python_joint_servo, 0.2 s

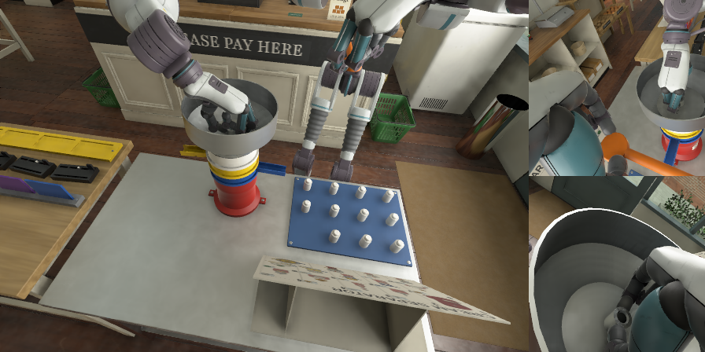R joints 128 63 -115 111 -52 59 111, 582 -225 276, 0 1 -100, -20 98 0, 7, tips 25 40 133, 26 78 135, 8 56 79. L joints 122 49 -78 130 86 -72 58, 534 12 483, -15 -15 -98, -86 51 5, 16, tips 25 -32 133, 26 -82 135, 9 -56 79. Torso joints 486. Camera 1017 26 712, -60 -22 -77, -37 93 3
right.servo_j([2.231, 1.093, -2.014, 1.933, -0.904, 1.025, 1.929])
right.gripper.move(0.007)
right.move_thumb(0.025, 0.040, 0.133)
right.move_index(0.026, 0.078, 0.135)
right.move_middle(0.008, 0.056, 0.079)
left.servo_j([2.135, 0.848, -1.365, 2.263, 1.505, -1.250, 1.019])
left.gripper.move(0.016)
left.move_thumb(0.025, -0.032, 0.133)
left.move_index(0.026, -0.082, 0.135)
left.move_middle(0.009, -0.056, 0.079)
torso.move(0.486)

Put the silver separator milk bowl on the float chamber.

right.servo_j([2.224, 1.099, -2.009, 1.930, -0.892, 1.026, 1.917])
right.gripper.move(0.000)
right.move_thumb(0.027, 0.054, 0.127)
right.move_index(0.029, 0.064, 0.128)
right.move_middle(0.009, 0.056, 0.079)
left.gripper.move(0.001)
left.move_thumb(0.025, -0.043, 0.129)
left.move_index(0.028, -0.071, 0.130)
